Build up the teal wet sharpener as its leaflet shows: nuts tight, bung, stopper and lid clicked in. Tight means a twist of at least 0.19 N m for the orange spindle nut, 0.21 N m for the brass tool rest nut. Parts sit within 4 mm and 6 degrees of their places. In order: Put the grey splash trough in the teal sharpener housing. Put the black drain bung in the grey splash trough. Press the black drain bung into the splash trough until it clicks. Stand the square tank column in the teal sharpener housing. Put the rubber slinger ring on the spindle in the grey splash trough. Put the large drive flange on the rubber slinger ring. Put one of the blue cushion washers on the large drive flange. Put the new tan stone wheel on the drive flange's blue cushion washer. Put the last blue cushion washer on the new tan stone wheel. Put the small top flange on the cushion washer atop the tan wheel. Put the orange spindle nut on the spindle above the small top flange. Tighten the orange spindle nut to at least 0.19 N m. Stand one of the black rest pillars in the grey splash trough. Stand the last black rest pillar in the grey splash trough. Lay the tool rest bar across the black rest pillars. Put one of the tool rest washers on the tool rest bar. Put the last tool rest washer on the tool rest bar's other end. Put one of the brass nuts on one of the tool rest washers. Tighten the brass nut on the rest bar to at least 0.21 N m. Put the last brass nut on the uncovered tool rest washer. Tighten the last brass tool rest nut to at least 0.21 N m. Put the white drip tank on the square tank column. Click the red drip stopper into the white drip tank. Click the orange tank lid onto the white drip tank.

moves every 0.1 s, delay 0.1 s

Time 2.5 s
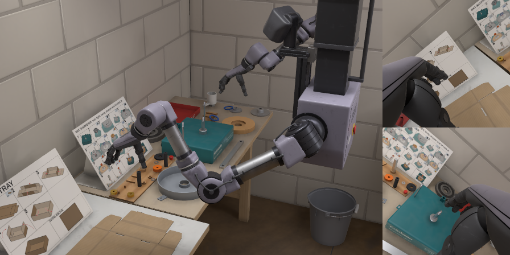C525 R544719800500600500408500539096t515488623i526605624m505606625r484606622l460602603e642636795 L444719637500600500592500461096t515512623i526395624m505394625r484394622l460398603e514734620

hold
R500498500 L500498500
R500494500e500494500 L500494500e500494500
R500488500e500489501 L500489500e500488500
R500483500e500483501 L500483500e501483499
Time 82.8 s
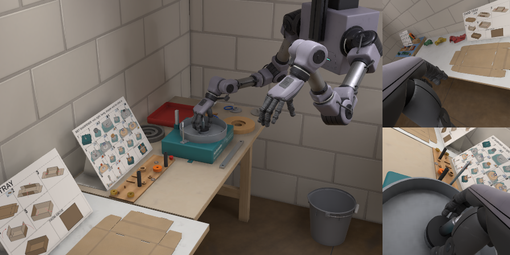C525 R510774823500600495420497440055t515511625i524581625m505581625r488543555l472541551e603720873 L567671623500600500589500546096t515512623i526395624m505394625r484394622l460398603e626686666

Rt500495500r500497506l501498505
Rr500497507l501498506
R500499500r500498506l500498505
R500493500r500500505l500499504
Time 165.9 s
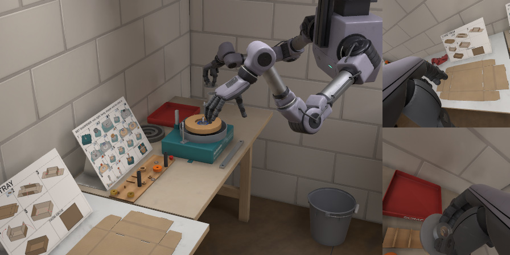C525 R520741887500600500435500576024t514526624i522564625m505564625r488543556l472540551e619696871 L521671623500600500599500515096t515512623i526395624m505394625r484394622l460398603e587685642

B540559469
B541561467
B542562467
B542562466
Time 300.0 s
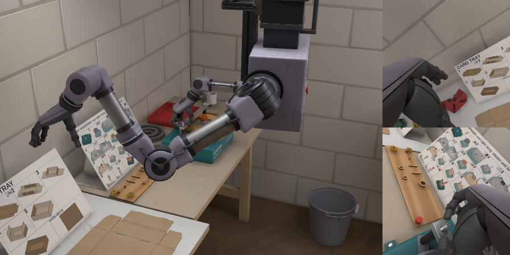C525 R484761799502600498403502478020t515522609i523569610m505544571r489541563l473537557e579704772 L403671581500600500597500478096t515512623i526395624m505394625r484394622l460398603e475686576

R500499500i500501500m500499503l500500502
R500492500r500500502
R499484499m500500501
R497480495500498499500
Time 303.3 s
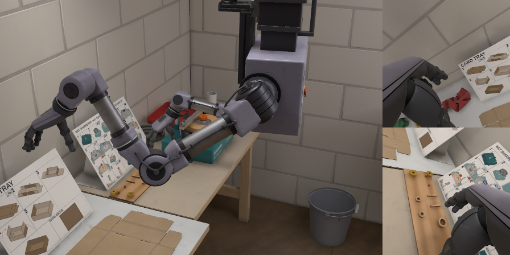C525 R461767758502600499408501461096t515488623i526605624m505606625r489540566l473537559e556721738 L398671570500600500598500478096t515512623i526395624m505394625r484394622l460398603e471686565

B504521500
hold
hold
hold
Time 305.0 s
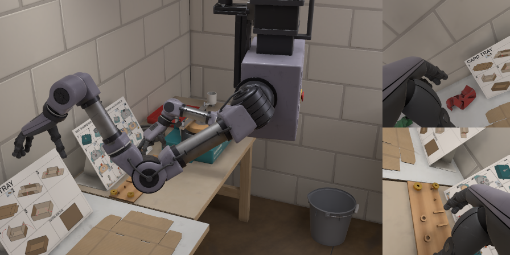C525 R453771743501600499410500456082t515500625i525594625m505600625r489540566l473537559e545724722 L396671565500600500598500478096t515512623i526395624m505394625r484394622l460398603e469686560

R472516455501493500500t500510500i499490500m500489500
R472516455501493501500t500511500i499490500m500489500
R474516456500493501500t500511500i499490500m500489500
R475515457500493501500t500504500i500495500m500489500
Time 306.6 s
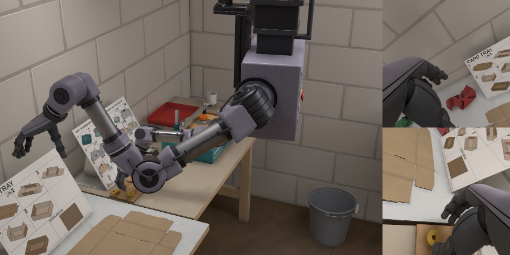C525 R432788708500600500420500440042t515519625i523575625m505575625r489540566l473537560e522720699 L396671565500600500598500478096t515512623i526395624m505394625r484394622l460398603e469686560

R500518501
R499514500
R500510500
R501506500
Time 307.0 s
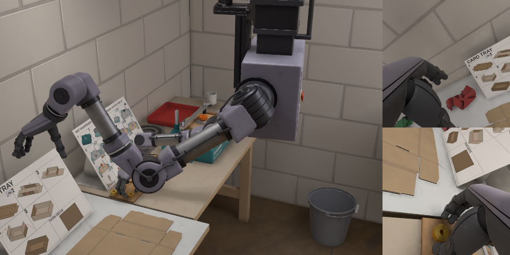C525 R432795708500600500420500440042t515519625i523575625m505575625r489540566l473537560e520718700 L396671565500600500598500478096t515512623i526395624m505394625r484394622l460398603e469686560

R500503500
hold
hold
hold
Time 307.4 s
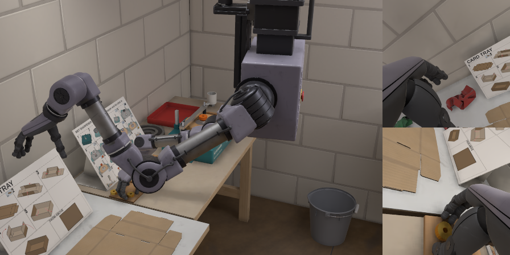C525 R432797708500600500420500440042t515518625i523575625m505575625r489540566l473537560e520718700 L396671565500600500598500478096t515512623i526395624m505394625r484394622l460398603e469686560

Rt500503500i500499500m500498500
Rt500506500i500496500m500495500
hold
Rt500505500i500496500m500495500
Rt500504500i500496500m500495500
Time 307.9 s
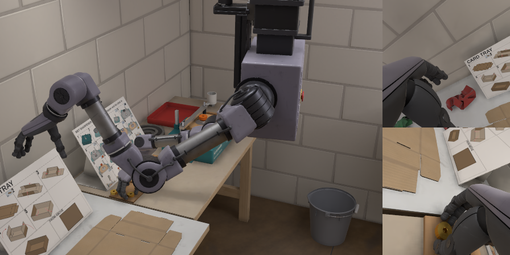C525 R432797708500600500420500440032t515524625i523572625m505570625r489540566l473537560e520718700 L396671565500600500598500478096t515512623i526395624m505394625r484394622l460398603e469686560

Rt500504500i500496500m500495500
Rt500505500i500496500m500495500
Rt500500499i500496500m500498500
Ri500496500m500500499
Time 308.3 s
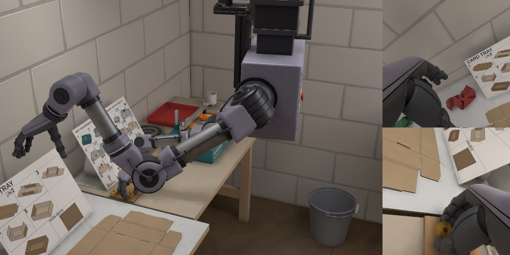C525 R432797708500600500420500440026t515526625i522567625m505567626r489540566l473537560e520718700 L396671565500600500598500478096t515512623i526395624m505394625r484394622l460398603e469686560

Rt500502499i500501500m500498499
Rt501508499i500500499m500497499r500500499l500500499
Rt501513498i500498499m500495499r500500497l500500497
R500498500i500495499m500494498
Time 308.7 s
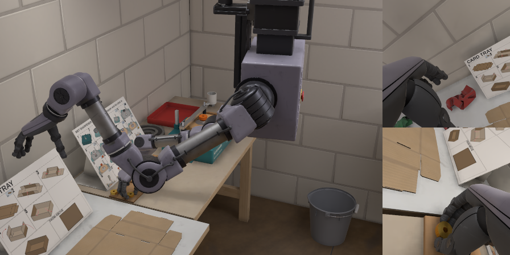C525 R432797708500600500420500440024t515528624i522567625m505567625r489540565l473537559e520718700 L396671565500600500598500478096t515512623i526395624m505394625r484394622l460398603e469686560

R500492500r500500497
R500485501m500493498r500500497l500500498
R502477506500497500500l500500498
R506472513500495500500r500500497l500500498
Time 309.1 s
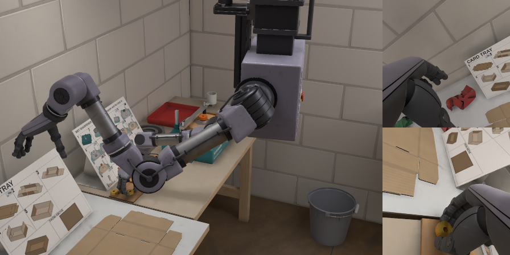C525 R432791709500600500421500439024t515528624i522567625m505566626r489540561l473537556e522720700 L396671565500600500598500478096t515512623i526395624m505394625r484394622l460398603e469685560

R511468526500494500500t501511497i500495499m500493497r500500497l500500498
R516469535499494500500l500501498
R520470542499493500500r500501497l500501498
R522473545500494500500
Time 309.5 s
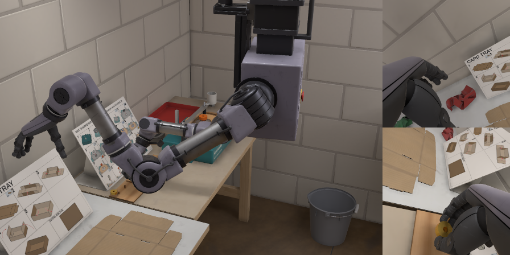C525 R439777722499600500427499432023t515528624i522567625m505566625r489540558l473538553e528721710 L396671565500600500598500478096t515512623i526395624m505394625r484394622l460398603e469685560

R522475544500495499500l500501498
R523475545500494499500r500501499
R523476545499494499500
R524476545499495499500
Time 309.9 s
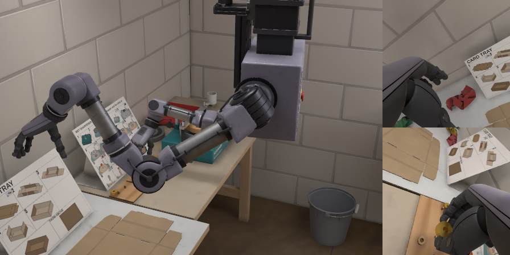C525 R449766744500600500433500425023t515528624i522566625m505566625r488542556l472539551e534719726 L396671565500600500598500478096t515512623i526395624m505394625r484394622l460398603e469685560

R525476544500496500500t500511497r500501499l500501499
R525476543500495500500
R526476543500495499500
R526476543500496499500
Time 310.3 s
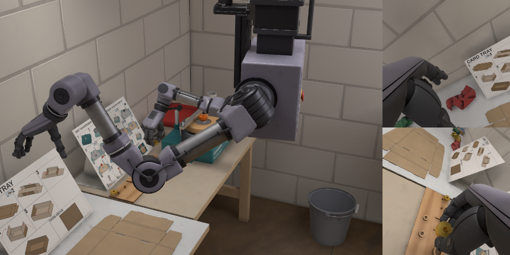C525 R458757760500600500438500421023t515528624i522566625m505566625r488543555l472540550e541712743 L396671565500600500598500478096t515512623i526395624m505394625r484394622l460398603e469686560

R527476542500496500500
R528477541500495500500
R528477541500495499500
R530477542500496499500
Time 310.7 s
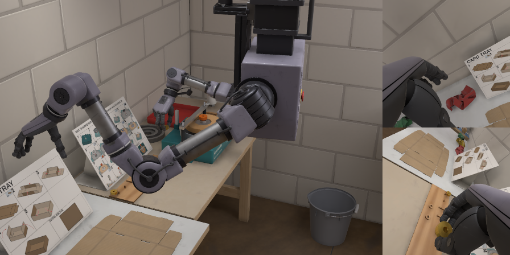C525 R470746778501600500444501417023t515528624i522566625m505566625r488543555l472540550e548701756 L396671565500600500598500478096t515512623i526395624m505394625r484394622l460398603e469685560

R530480540500496500500
R532484540500495500500
R528495534500495500500
R521507524500496500500
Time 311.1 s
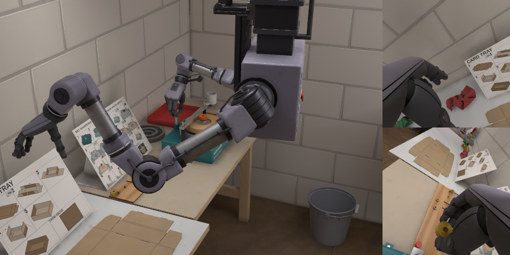C525 R483740795500600501449500414023t515528624i522566625m505566625r488543555l472540550e552692764 L396671565500600500598500478096t515512623i526395624m505394625r484394622l460398603e469686560

R511515511
R504516504500499500500
R500510500
hold
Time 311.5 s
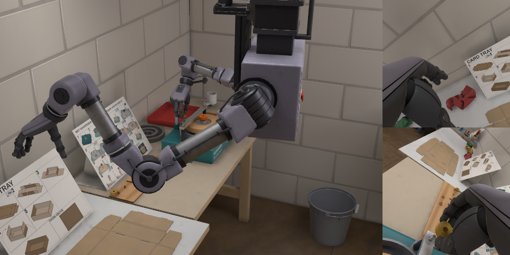C525 R486746797500600500451500413023t515528624i522566625m505566625r488543555l472540550e550692764 L396671565500600500598500478096t515512623i526395624m505394625r484394622l460398603e469686560

R500500500
hold
R500501500
R500503501500500499500
R500505502499500498500
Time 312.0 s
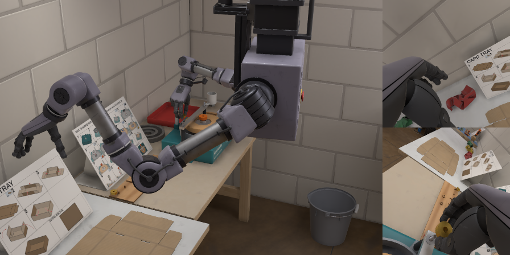C525 R486747798500600500451500413023t515528624i522566625m505566625r488543555l472540550e550692763 L396671565500600500598500478096t515512623i526395624m505394625r484394622l460398603e469686560

R500507501
R500508500
R501509500
R500508500
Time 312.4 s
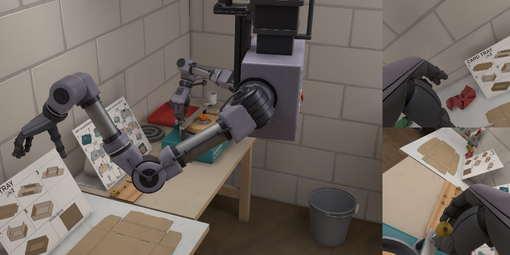C525 R486750798502600499451500413023t515528624i522566625m505566625r488543555l472540550e547693762 L396671565500600500598500478096t515512623i526395624m505394625r484394622l460398603e469686560

R499507500
R500506500
R500506501
R500506501
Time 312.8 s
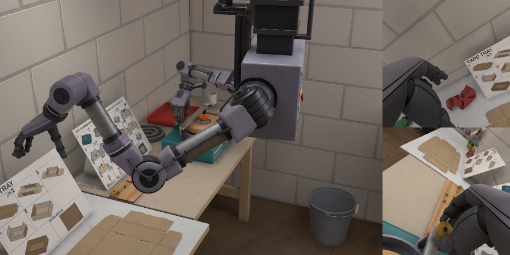C525 R486753798502600499451500413023t515528624i522566625m505566625r488543555l472540550e545694761 L396671565500600500598500478096t515512623i526395624m505394625r484394622l460398603e469686560

R499506500
R500506500t502511498
R500504500
R500501500
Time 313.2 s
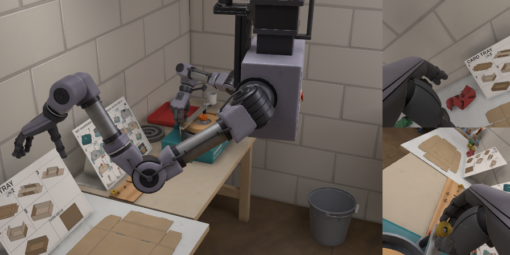C525 R486755798502600499451500413023t515528624i522566625m505566625r488543555l472540550e544694761 L396671565500600500598500478096t515512623i526395624m505394625r484394622l460398603e469685560

hold
hold
R500501499501507501500
R500501499501517502500
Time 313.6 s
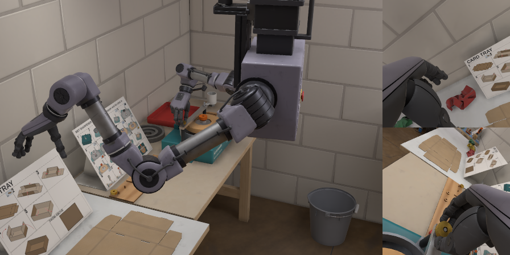C525 R486755798501600500448501415023t516527625i522566625m505565625r488543555l472540550e547695761 L396671565500600500598500478096t515512623i526395624m505394625r484394622l460398603e469686560

R500501499501533501500
R499501499501547501500
R500501498500551501500
R499500498499547501500
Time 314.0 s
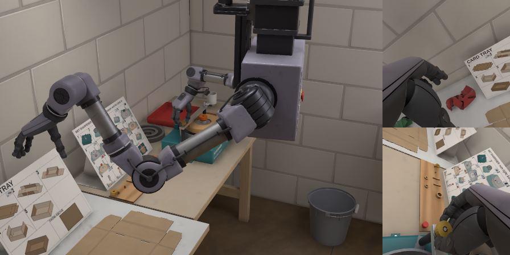C525 R486755798501600501410502457023t515528625i522566625m505565625r488543555l472540550e571693765 L396671565500600500598500478096t515512623i526395624m505394625r484394622l460398603e469685560

R499501498499546502500
R498501498500546502500
R498500498500545502500
R497500498500547502500
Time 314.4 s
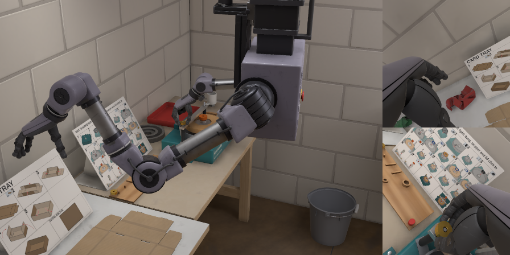C525 R485755798501600500403501523023t514527625i522566625m505565625r488543555l472540550e583694763 L396671565500600500598500478096t515512623i526395624m505394625r484394622l460398603e469686560

R497501499500548501500
R497501500501552501500
R497500500501554501500
R498500500501555500500
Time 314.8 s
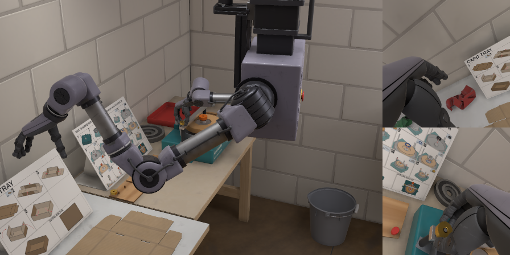C525 R485755798500600499443500582023t514527625i522565625m505565624r488543555l472540550e577710750 L396671565500600500598500478096t515512623i526395624m505394625r484394622l460398603e469686560

R498500501501557500500
R498500501501556500500
R498500501500555499500
R498500501500556499500
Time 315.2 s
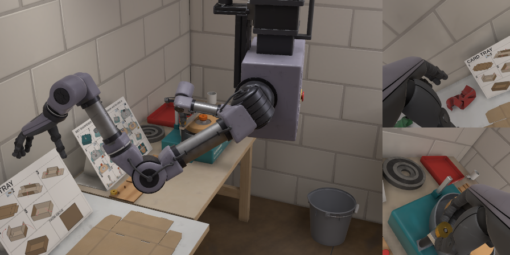C525 R485755798499600499521501598023t514527625i522565625m505564624r488543555l472540550e553719737 L396671565500600500598500478096t515512623i526395624m505394625r484394622l460398603e469686560

R499500501501556499500
R499500501501556499500t504513496i500498499
R499500501500552499500
R499499500500535499500
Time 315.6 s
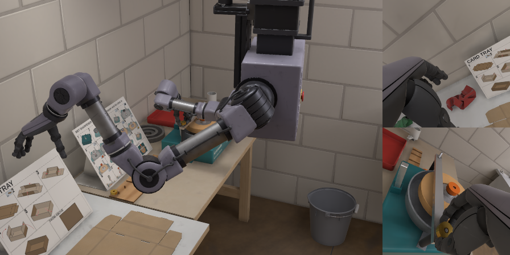C525 R485756798499600500585501553023t514528624i522565625m505565625r488543555l472540550e529711736 L396671565500600500598500478096t515512623i526395624m505394625r484394622l460398603e469686560

hold
R500499501t503511498i500496499m500493498
hold
Rt502509498i500497499m500494498
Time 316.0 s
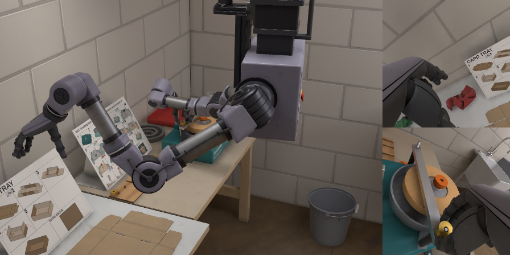C525 R485755798500600500590500543023t515528624i522566625m505565625r488543555l472540550e526708736 L396671565500600500598500478096t515512623i526395624m505394625r484394622l460398603e469686560

R499500501500497500500t501504499i500499500m500498499
R499500501500491500500t500500499i500501500m500501500
R499500501500475501500
R499500501500458501500t500499500i500501500m500501500
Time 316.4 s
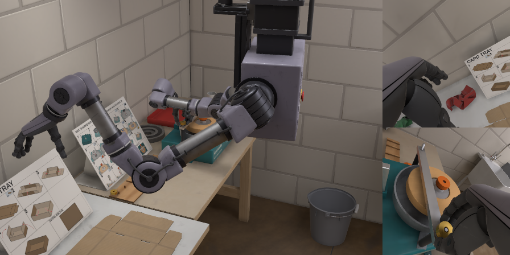C525 R485755799500600500577501564026t515527624i522567625m505568625r488543555l472540550e530712735 L396671565500600500598500478096t515512623i526395624m505394625r484394622l460398603e469685560

R500500499500448500500i500501500
R500500499501445500500t500498500i500503500m500502500
R500500499501446500500t500498500i500502500m500502500
R500500499500447501500i500501500
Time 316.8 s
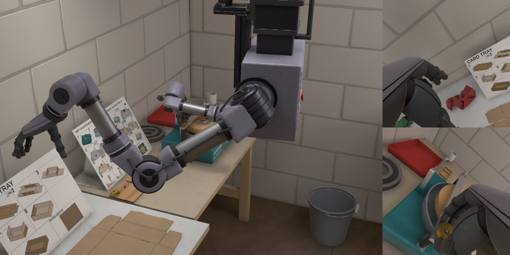C525 R485755798501600500518499598030t515524624i522569625m505569625r488543555l472540550e553719736 L396671565500600500598500478096t515512623i526395624m505394625r484394622l460398603e469685560

R500500499499445501500
R500500499499446501500t500499500m500501500r500498504l500499504
R500499499500446501500i500501500r500499505
R500499499499447501500r500499505l500499504
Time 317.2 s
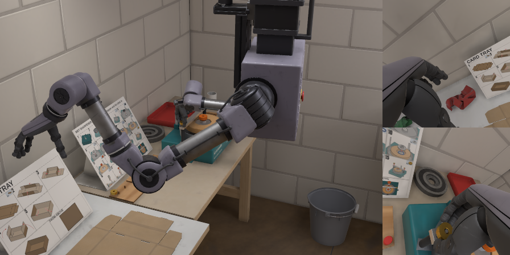C525 R485756798501600501442500582031t515523624i522569625m505570625r488541558l473539553e576711749 L396671565500600500598500478096t515512623i526395624m505394625r484394622l460398603e469685560

R501499499499447501500r500499505l500499504
R501499499499450501500r500499505l500499504
R501500500499453501500i500501500r500499504l500499504
R501499501499455501500r500500503
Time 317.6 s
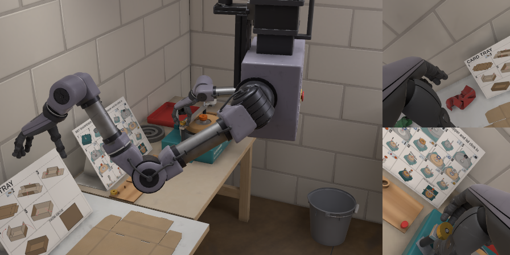C525 R485756797501600501402501521032t515523624i523570625m505570625r489540564l473538558e583695762 L396671565500600500598500478096t515512623i526395624m505394625r484394622l460398603e469685560

R500499502499457500500
R501499501499455500500
R500498500498453500500
R500498501499450500500
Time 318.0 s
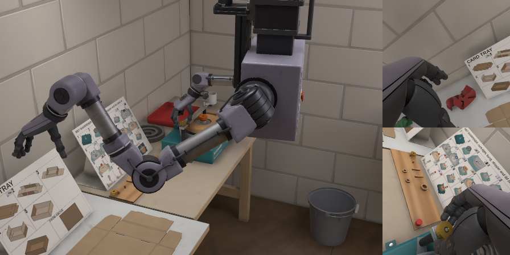C525 R486756798501600501410501457032t515523624i523571625m505570625r489540566l473538559e571693765 L396671565500600500598500478096t515512623i526395624m505394625r484394622l460398603e469686560

R500499500499448500500
R500500499499450500500
R499499499499454499500
R499499498499463498500
